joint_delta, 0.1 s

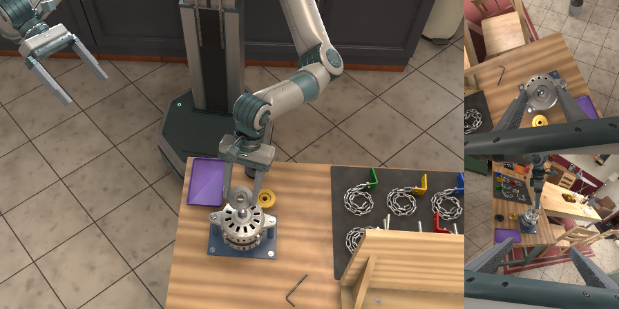R joints 53 39 -23 114 -100 81 -29, 654 -151 1262, 43 70 -56, 90 -28 34, 128. L joints 63 30 -43 80 -131 94 22, 799 273 1079, 37 -5 -93, -15 -99 -1, 64. Torso joints 838. Camera 1385 386 2215, -53 -12 -84, -18 98 -3

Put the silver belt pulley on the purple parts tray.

L470510494593520518508490
